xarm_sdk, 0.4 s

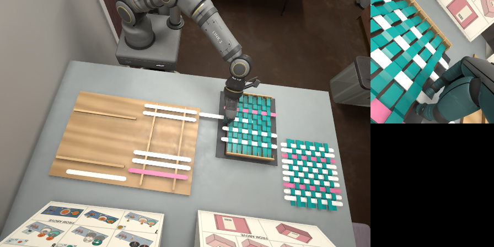R 444 425 38, -5 -1 -100, 100 -4 -5, 6, tips 12 26 105, 13 52 105, 6 36 61. Base. Camera 717 257 690, -33 1 -94, -10 99 5
arm.set_servo_cartesian([444.0, 424.6, 38.3, -177.2, 0.5, 87.5])
arm.set_gripper_position(59)
arm.move_thumb(12.5, 25.8, 104.8)
arm.move_index(12.9, 51.8, 105.5)
arm.move_middle(5.7, 36.3, 61.3)
base.move(0.0, 0.0, 0.0)

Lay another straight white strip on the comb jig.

arm.set_servo_cartesian([444.0, 424.6, 38.4, -177.2, 0.4, 87.6])
arm.set_gripper_position(131)
arm.move_thumb(12.5, 21.9, 104.8)
arm.move_index(12.9, 56.9, 105.4)
arm.move_middle(5.7, 36.3, 61.1)
base.move(0.0, 0.1, 0.0)
